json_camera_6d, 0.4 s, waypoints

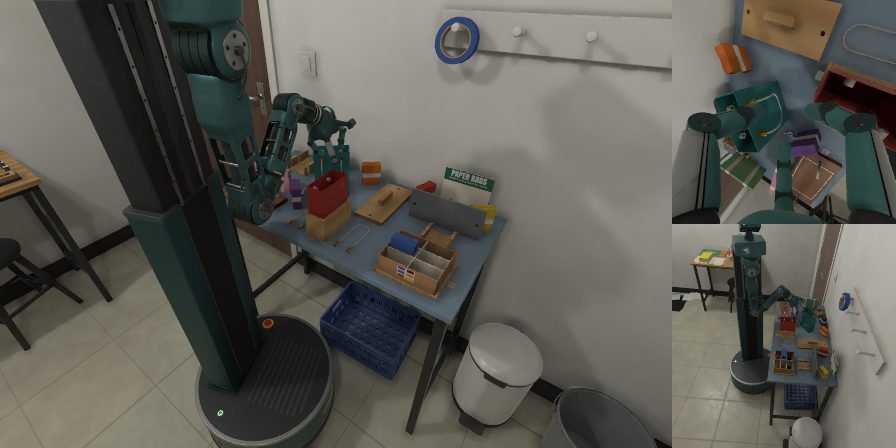R -12 -224 1035, 25 52 82, -70 68 -22, 54, tips 0 -35 153, 30 18 152, -31 18 153. Base. Camera 680, -2 -79 -61
{"arm": {"position": [-0.012, -0.224, 1.035], "rotation": [0.665, 0.519, -0.537, -0.703, 0.677, -0.216], "gripper": 0.054, "thumb": [0.000, -0.035, 0.153], "index": [0.030, 0.018, 0.152], "middle": [-0.031, 0.018, 0.153]}, "base": [0.000, 0.000, 0.000]}

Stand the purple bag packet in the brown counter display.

{"arm": {"position": [-0.101, -0.222, 1.083], "rotation": [0.841, 0.405, -0.358, -0.532, 0.738, -0.416], "gripper": 0.055, "thumb": [0.000, -0.036, 0.153], "index": [0.031, 0.017, 0.152], "middle": [-0.030, 0.018, 0.153]}, "base": [0.000, 0.000, -0.001]}
